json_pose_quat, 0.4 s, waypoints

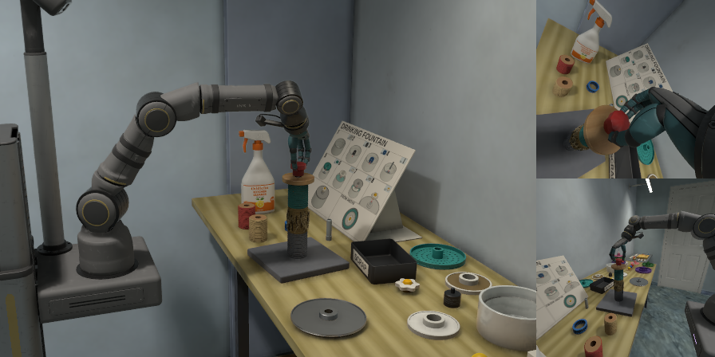R 562 -5 281, -1 -1 -100, 70 72 -1, 36, tips 13 15 105, 18 64 106, 3 63 105. Base. Camera -48 -1522 722, 31 91 -28, 94 -33 0
{"arm": {"position": [0.562, -0.005, 0.281], "rotation": [0.002, -0.375, -0.927, 0.004], "gripper": 0.036, "thumb": [0.013, 0.015, 0.105], "index": [0.018, 0.064, 0.106], "middle": [0.003, 0.063, 0.105]}, "base": [0.000, 0.000, 0.000]}

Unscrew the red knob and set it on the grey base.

{"arm": {"position": [0.561, -0.006, 0.280], "rotation": [0.000, -0.764, -0.645, 0.000], "gripper": 0.046, "thumb": [0.013, 0.009, 0.105], "index": [0.018, 0.069, 0.105], "middle": [0.003, 0.068, 0.105]}}
